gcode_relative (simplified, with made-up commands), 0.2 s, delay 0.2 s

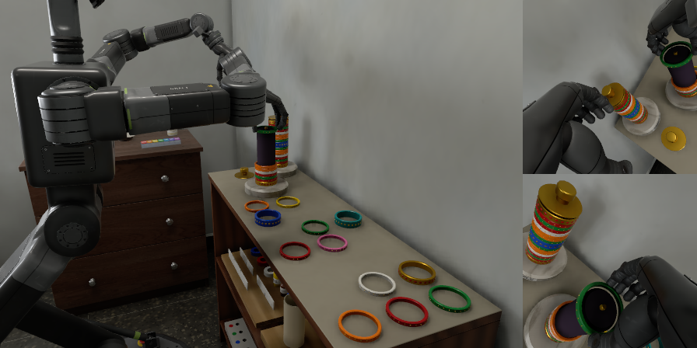R 528 111 217, 0 1 -100, 99 13 0, 64, tips 15 8 125, 21 88 125, 4 86 125, -13 81 121, -27 83 109. L 485 332 332, 0 0 -100, -86 51 0, 67, tips 15 -6 124, 21 -88 125, 4 -88 125, -13 -88 121, -27 -90 108. Base. Camera 119 -982 475, 32 89 -34, 94 -34 -1

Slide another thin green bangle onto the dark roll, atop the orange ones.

T1 G91 G1 X0.2 Y-1.4 Z-11.0 A7.3 B0.8 C0.1 S48.9
T1 M100 (middle) 0.2 0.5 1.1
T2 G91 G1 X0.0 Y0.0 Z0.0 A0.0 B0.0 C0.0 S67.2
